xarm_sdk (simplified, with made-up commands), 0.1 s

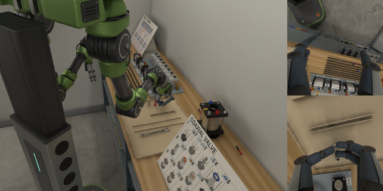R 598 -135 898, 0 0 -100, -74 67 0, 2, tips 0 -10 129, 12 10 131, -12 6 129. L 414 321 1040, 0 0 -100, 42 91 0, 126, tips 0 75 145, 12 -74 147, -12 -74 147. Base. Camera -461 -785 1780, 66 51 -55, 61 -79 1
right.set_servo_cartesian([598.2, -135.0, 898.1, 179.8, -0.1, -132.3])
right.set_gripper_position(10)
right.move_thumb(0.0, -10.4, 129.2)
right.move_index(11.5, 10.2, 131.4)
right.move_middle(-11.5, 6.4, 129.4)
left.set_servo_cartesian([413.7, 320.6, 1040.4, -180.0, 0.1, 155.0])
left.set_gripper_position(850)
left.move_thumb(0.0, 75.2, 145.4)
left.move_index(11.5, -74.1, 146.5)
left.move_middle(-11.5, -74.1, 146.5)
base.move(0.0, 0.0, 0.0)

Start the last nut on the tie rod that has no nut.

right.set_servo_cartesian([597.7, -136.0, 902.9, 179.8, -0.1, -133.1])
right.set_gripper_position(0)
right.move_thumb(0.0, -6.5, 127.2)
right.move_index(11.5, 4.7, 128.6)
right.move_middle(-11.5, 6.6, 129.2)
left.set_servo_cartesian([413.9, 320.7, 1040.3, -180.0, 0.1, 155.0])
